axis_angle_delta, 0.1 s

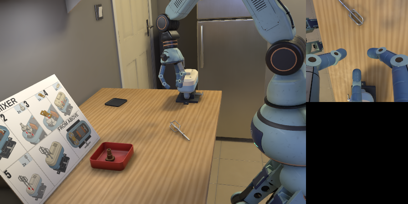R 360 -135 158, -8 25 -97, 67 -70 -24, 44, tips 0 -30 146, 26 15 147, -26 14 147. Base. Camera 328 1018 550, 10 -92 -37, -99 -8 -7

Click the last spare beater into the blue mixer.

position: 0.8 3.5 -3.8; rotation: 0.44 0.69 -0.58 8.7; gripper: 4.3; index: 0.0 0.0 0.0; middle: 0.1 0.1 0.0
base: 0.0 0.0 0.0
